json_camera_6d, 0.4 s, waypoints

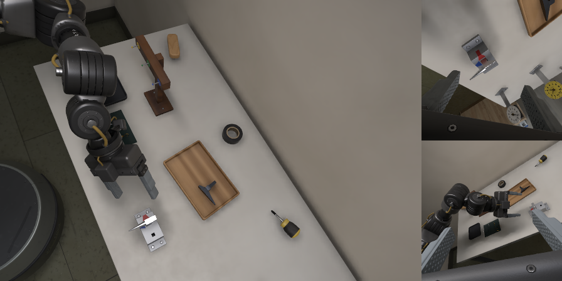R -339 83 293, 58 -24 78, 35 93 3, 110. L -172 117 661, 28 79 55, 92 -6 -38, 88. Camera 799, 17 -42 -89
{"right": {"position": [-0.339, 0.083, 0.293], "rotation": [0.732, -0.257, -0.631, 0.354, 0.935, 0.029], "gripper": 0.110}, "left": {"position": [-0.172, 0.117, 0.661], "rotation": [0.263, -0.614, 0.744, 0.924, -0.060, -0.377], "gripper": 0.088}}

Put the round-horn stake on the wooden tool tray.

{"right": {"position": [-0.340, 0.083, 0.293], "rotation": [0.732, -0.257, -0.631, 0.355, 0.934, 0.030], "gripper": 0.110}, "left": {"position": [-0.170, 0.159, 0.679], "rotation": [-0.322, -0.493, 0.808, 0.930, -0.323, 0.174], "gripper": 0.088}}
